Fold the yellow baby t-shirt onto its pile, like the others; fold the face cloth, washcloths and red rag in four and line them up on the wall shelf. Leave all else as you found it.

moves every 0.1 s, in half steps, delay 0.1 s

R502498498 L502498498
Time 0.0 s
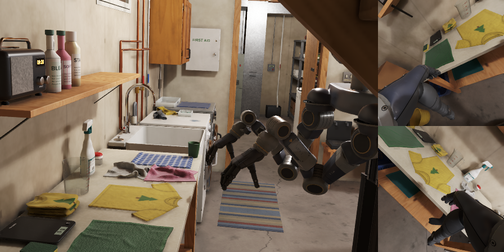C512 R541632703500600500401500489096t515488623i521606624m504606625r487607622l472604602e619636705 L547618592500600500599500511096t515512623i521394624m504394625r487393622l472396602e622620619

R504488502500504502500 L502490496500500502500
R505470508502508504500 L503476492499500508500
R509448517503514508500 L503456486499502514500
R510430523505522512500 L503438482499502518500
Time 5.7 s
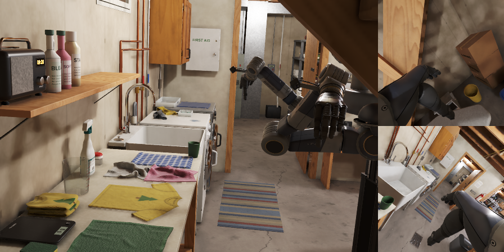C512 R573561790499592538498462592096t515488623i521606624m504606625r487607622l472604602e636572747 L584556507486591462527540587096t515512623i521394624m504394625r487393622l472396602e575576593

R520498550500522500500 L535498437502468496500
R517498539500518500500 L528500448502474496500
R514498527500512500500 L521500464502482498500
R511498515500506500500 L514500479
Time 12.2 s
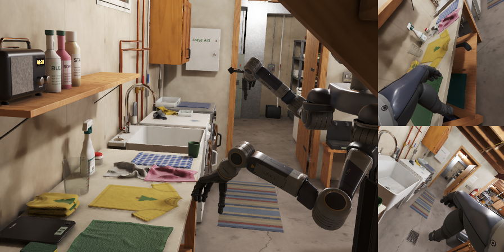C512 R575564796503593537502463593082t515498624i521594626m504596625r488596622l472597606e636572747 L522633583487599495555503416082t515502624i521406626m504404625r488404622l472403606e601608520

R474524442496462496500t500512500i500489500m500488500r500488500l501490502e516526497 Lt500488500i500511500m500512500r500512500l501510502
R474524442496464496500t500511500i500489500m500488500r500489500l500493501 Lt500494500i500511500m500512500r500512500l500507501
R477524440496464498500t500509500i500497500m500499500r500496500l500495500 Lt500496500i500504500m500505500r500505500l500505500
R477526440494462498500t500501500i500498500m500498500r500498500 Lt500497500i500504500m500504500r500504500l500505500
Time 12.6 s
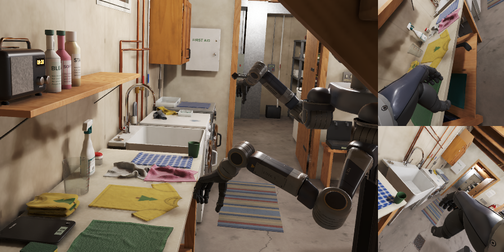C512 R568569784495594534475465591054t515512624i521581626m504582625r488582622l473585609e639578746 L522633583487599495555503416055t515489624i521419626m504419625r488418622l473415609e601608520

R474524442494462498500t500502500i500497500m500498500r500498500l500496500 Lt500497500l500504500
R474524442496462496500t501513498i500490499m500493499e502524496 Lt500496500
R474524442496462496500t500502500i500498500m500499500e502522496 Lt500496500i500503500m500502500
R474526442496464498500t500498500m500499500e502524496 Lt500498500i500500499m500501500
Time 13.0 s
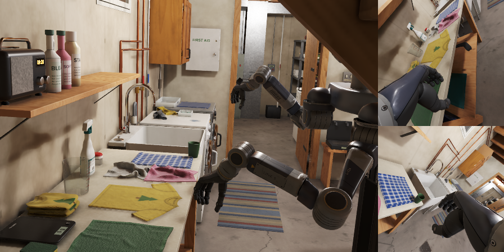C512 R562575771489595529450469581044t515518624i521576625m504578625r488579622l473581609e640585745 L522634583487599495555503416048t515486624i521423626m504422625r488422622l473420609e601608520

R474524442496464498500e494526494 Li500499500
R476524444494462498500e494526494 Lm500499500
R474524444496462498500e492524493
R474526442496462498500e475540488
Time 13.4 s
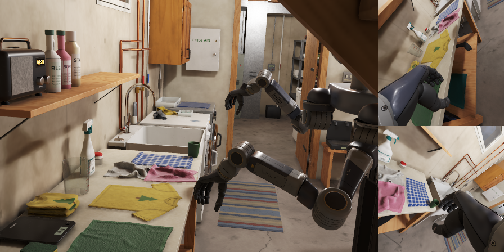C512 R555581759484596522428473564045t515517624i521577626m504577625r488578622l473580609e640590744 L522633583487599495555503416046t515483624i521422625m504423625r488422622l473420609e601608520

R472524442496462498500e467544485
R474526444496462496500
R474524444496464496500
R474524442496464498500
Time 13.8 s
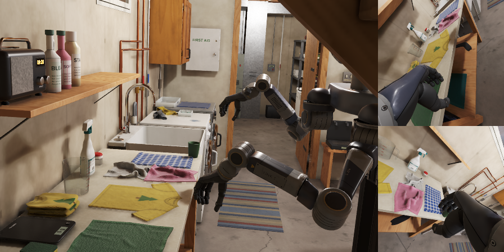C512 R550586748481597516414476545045t515517624i521577626m504577625r488578622l473580609e636598742 L522633583487599495555503416046t515483624i521422626m504422625r488422622l473420609e601608520

R474526442496462498500
R474524444496462498500
R472524444494464496500
R472524444496464496500
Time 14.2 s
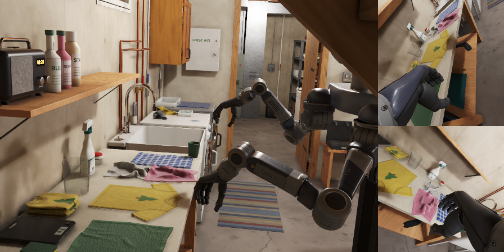C512 R543592735480598508404479520045t515517624i521577626m504577625r488578622l473580609e631603740 L522633583487599495555503416046t515483624i521422626m504422625r488422622l473420609e601608520

R474526442496462498500e479510492
R489526435498462498500e485516491
R503526430500462498500e491518489
R516528423502462498500e493520487
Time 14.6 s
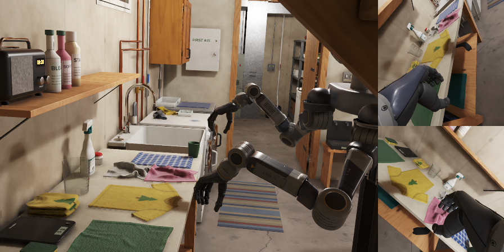C512 R537599721482598499402482489045t515517624i521577626m504577625r488578622l473580609e627605738 L522634583487599495555503416046t515483624i521422626m504422625r488422622l473420609e601608520

R522528421502464498500e495520488
R524528420502464498500e493520487
R522528421504462498500
R522528421504462498500
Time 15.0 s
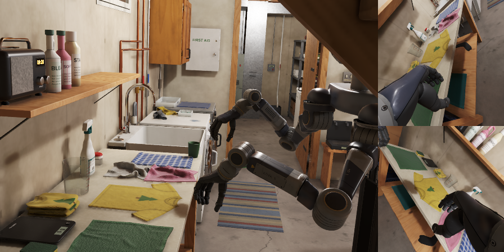C512 R541605704485599496409484462045t515517624i521577626m504577625r488578622l473580609e626610735 L522634583487599495555503416046t515483624i521422626m504422625r488422622l473420609e601608520

R522528420502462496500
R522528421502464496500
R522528421504464498500e481508490
R524528420504462498500e479506490
